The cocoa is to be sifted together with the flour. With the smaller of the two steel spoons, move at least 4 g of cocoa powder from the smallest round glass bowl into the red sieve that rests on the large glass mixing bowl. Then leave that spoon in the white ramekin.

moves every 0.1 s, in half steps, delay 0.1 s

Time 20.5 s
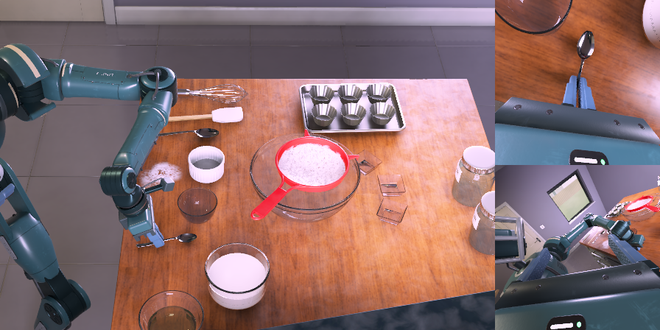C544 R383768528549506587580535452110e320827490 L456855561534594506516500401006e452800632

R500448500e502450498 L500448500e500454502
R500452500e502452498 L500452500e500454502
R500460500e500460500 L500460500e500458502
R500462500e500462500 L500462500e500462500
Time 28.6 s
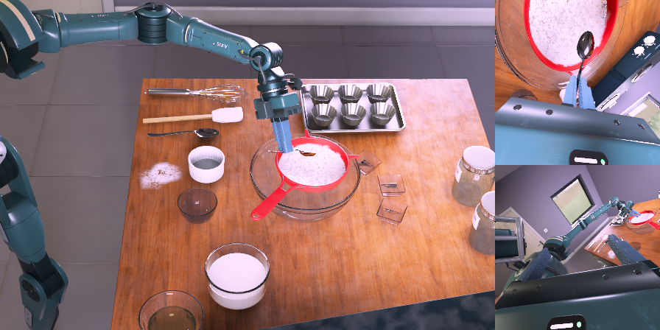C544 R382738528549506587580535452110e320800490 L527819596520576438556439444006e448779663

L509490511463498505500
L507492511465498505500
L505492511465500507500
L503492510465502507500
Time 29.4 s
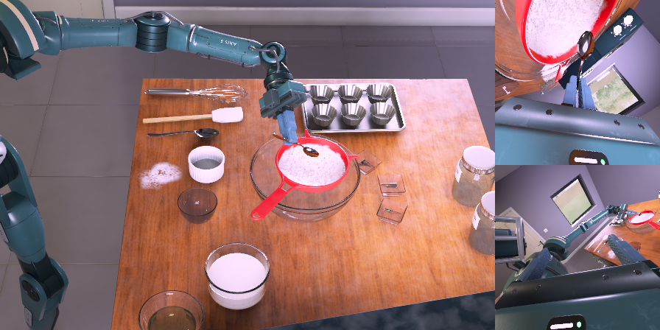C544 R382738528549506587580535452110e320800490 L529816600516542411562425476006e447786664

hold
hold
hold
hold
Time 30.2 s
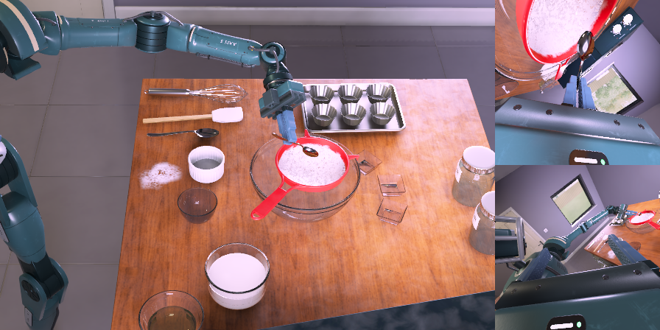C544 R383738528549506587580535452110e320800490 L528816599517546413561426473006e446785666

L469496485545500494500
L460494482551500493500
L450494481549502491500
L429494481545502492500
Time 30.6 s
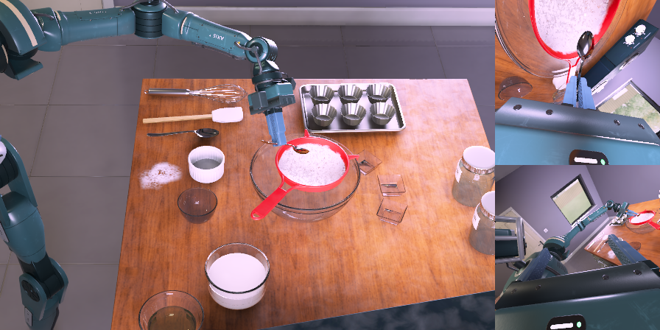C544 R382738528549506587580535452110e320800490 L520815596520572433557436448006e445778672

L413494482539500494500
L404494479534504499500
L402496477529510507500e502484500
L410498475528518519500e512486479
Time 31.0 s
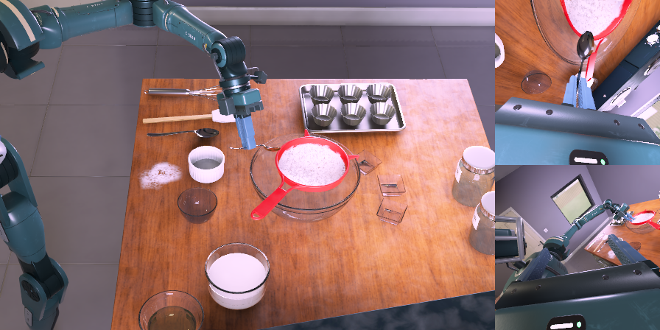C544 R382738528549506587580535452110e320800490 L501814592519587454555452432006e443774676

L420498476527524529500
L426500475526528539500
L430500475526530543500
L434502478524532540500
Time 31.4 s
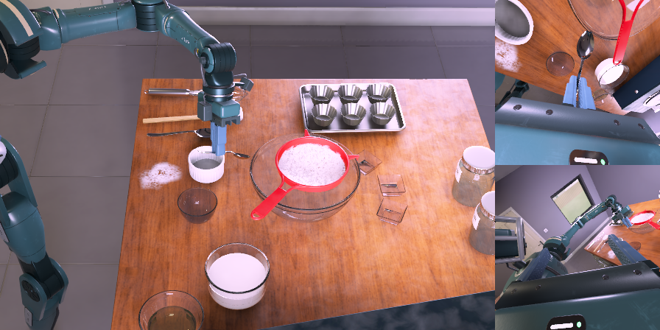C544 R382738528549506587580535452110e320800490 L485813587489595471548479415006e448773664

L434510478521530536500
L436526480515524530500
L438542480508518523500
L441556482502514516500
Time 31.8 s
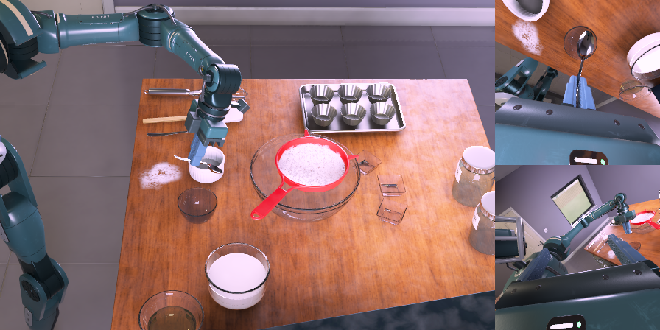C544 R382738528549506587580535452110e320800490 L471818583464592486534499406006e451776654

L447560483499512512500
L461548488
L475530492498504504500
L490514497
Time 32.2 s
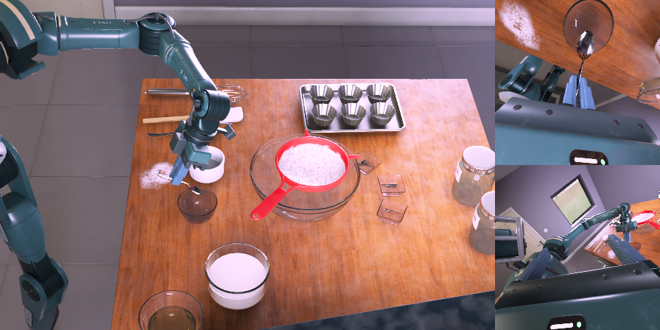C544 R382738528549506587580535452110e320800490 L463828580458590488528500404006e451780653

hold
L500500500
hold
L500500500
L498506500
L496516500500500502500
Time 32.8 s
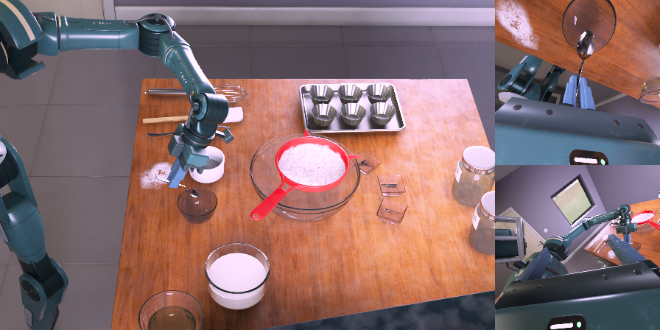C544 R382738528549506587580535452110e320800490 L462829580458590488528500404006e451780653

L494530497500500504500
L494542495
L496544498500500498500
L500540500501500492500
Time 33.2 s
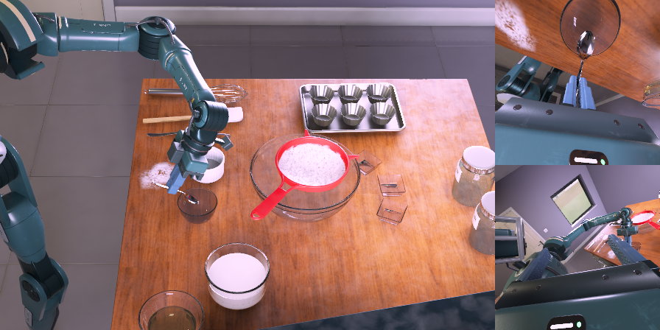C544 R382738528549506587580535452110e320800490 L461836579456589488528500404006e450783653

L504534500504500482500
L504532500507500473500
L512522503509500469500
L516512505509500469500
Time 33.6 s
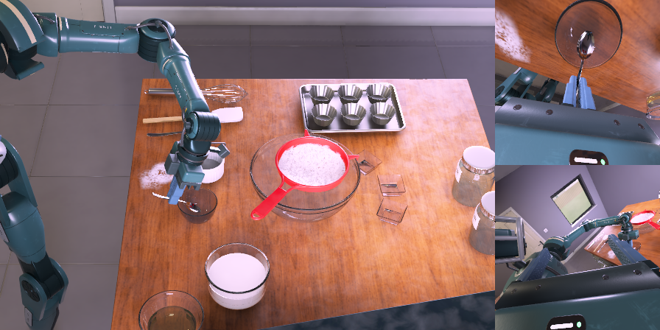C544 R382738528549506587580535452110e320800490 L462843579470595491528500404006e450783654

L508506503509500469500
L498504500509500467500
L492504497509500465500
L490502497510500463500
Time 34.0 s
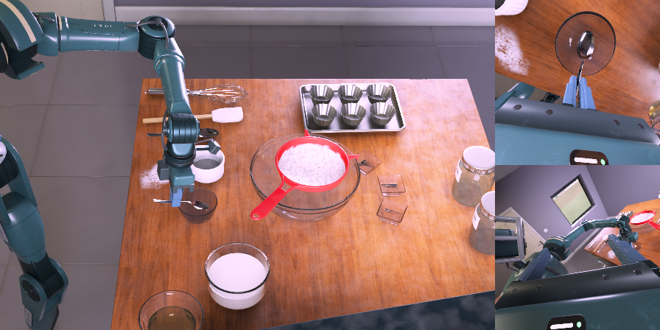C544 R382738528549506587580535452110e320800490 L463845580494600498528500404006e450782654

L490502497510500463500
L490500497509500465500
L490498497511500467500e504498474
L494490497511500469500e505496472
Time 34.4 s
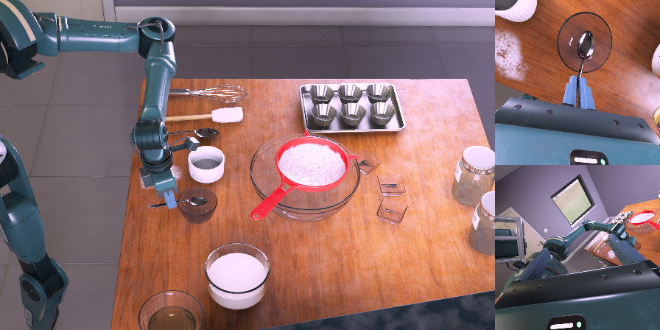C544 R382738528549506587580535452110e320800490 L462845579521598506528500404006e451782650

L502474500508498475500e504492480
L514460505506494482500e503486490
L529448509503492492500e502478500
L543442510500490498500e501476506
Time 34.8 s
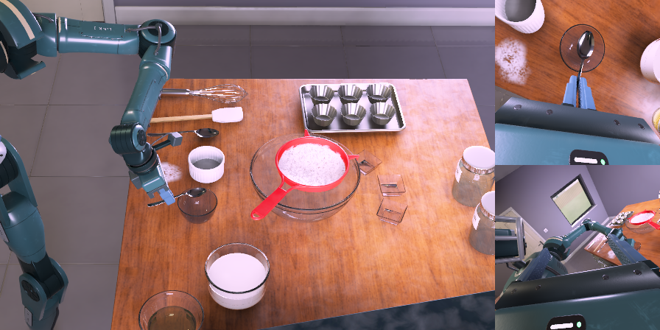C544 R382738528549506587580535452110e320799490 L463839580537592512530500405006e452779648

L555446513500488500500e501478510
L561454518500486498500e501478512
L568464521500486498500
L574474523500486500500
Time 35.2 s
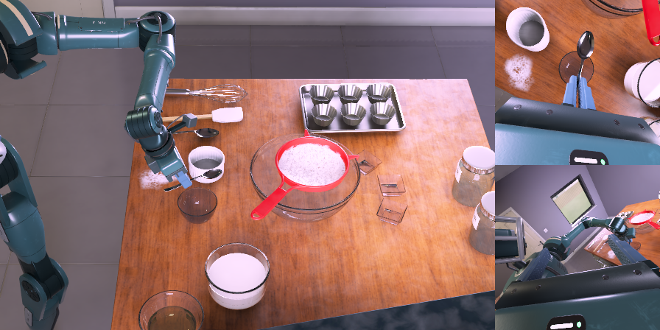C544 R382739528549506587580535452110e320800490 L475828583536592515539500408006e452775650

L582482526500486500500
L586488528500486498500
L586492526498488498500
L584494524492490499500
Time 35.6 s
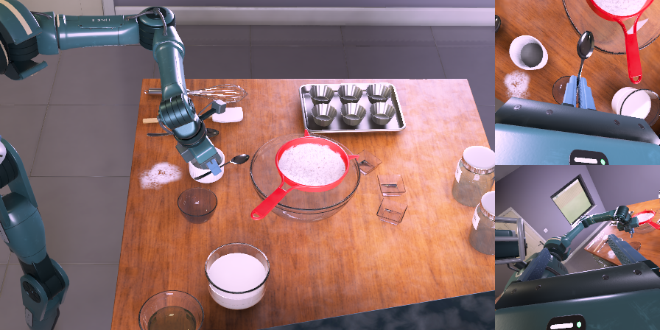C544 R382738528549506587580535452110e320800490 L492824588534592519548500412006e452774651

L581494520486494501500
L577496517480498502500
L569498513474500504500
L564498508470500503500
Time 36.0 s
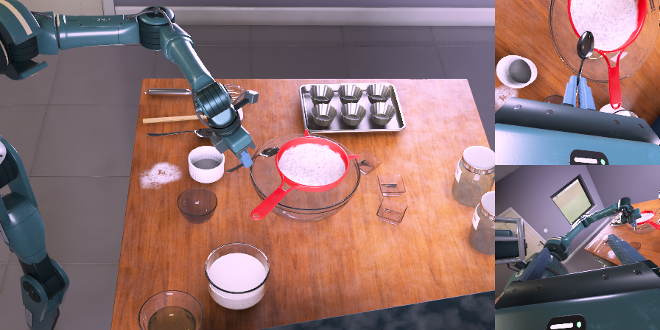C544 R382738528549506587580535452110e320800490 L509823593531595509552491415006e452774652

L556496505467500505500
L548494505465500505500
L538492504463500505500
L530490503461500504500
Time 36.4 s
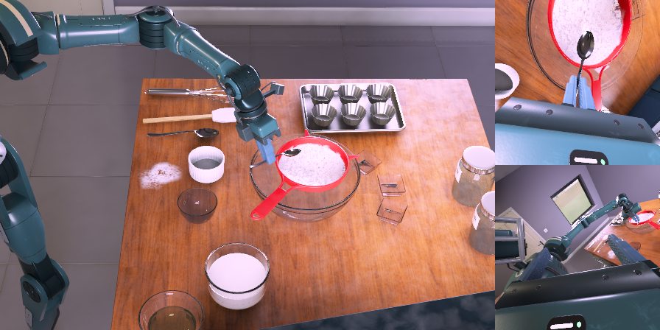C544 R382738528549506587580535452110e320800490 L520823594527595485552472420006e451776656

L524490506461500504500
L522488506461498504500
L518490506463500507500
L515490507465500507500
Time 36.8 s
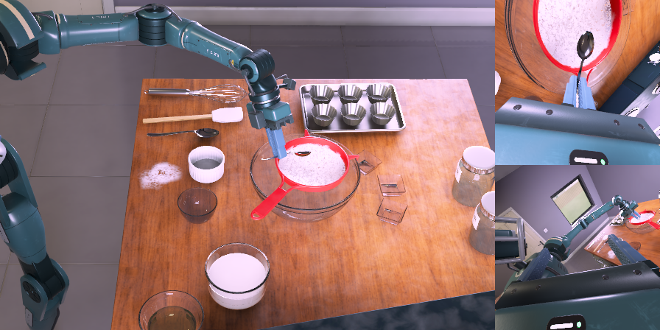C544 R382738528549506587580535452110e320800490 L525821595524588459554453431006e449778661

L515490509463500507500
L513488509463500505500
L511490509463500507500
L509490509463500507500
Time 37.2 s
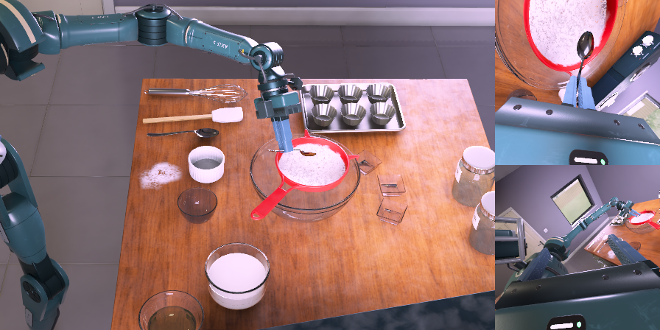C544 R382738528549506587580535452110e320800490 L528818596520575437556438445006e448781664

L507492511463500507500
L507492513463500505500
L505492513463500505500
L501494510467500507500
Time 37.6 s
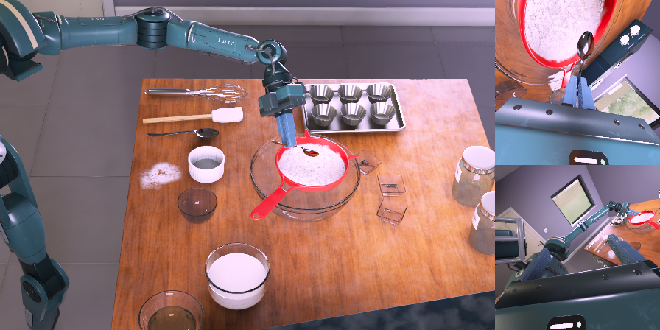C544 R382738528549506587580535452110e320800490 L529817599518555418559428464006e447785665

L499496506475500506500
L502498504484500502500
L500498502492500501500
hold
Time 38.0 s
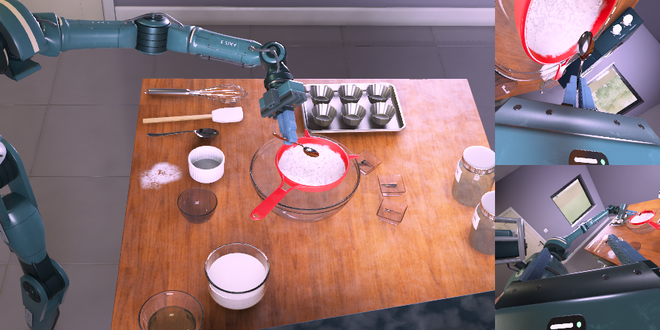C544 R382738528549506587580535452110e320800490 L529816600516541410561425477006e447788664

hold
hold
hold
L496500498506500499500
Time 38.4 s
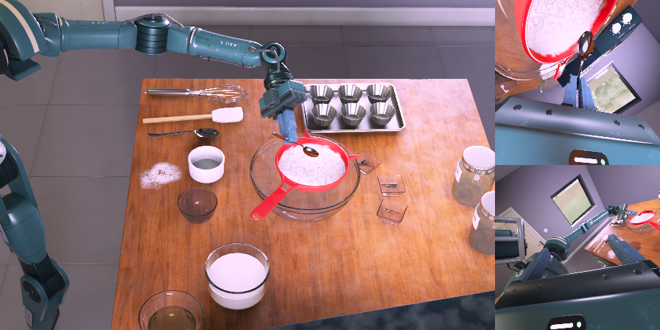C544 R382738528549506587580535452110e320800490 L529816600516541410562425477006e447788664

L491500493516500498500
L479498488531500495500
L469496485545500492500
L460494482551500491500
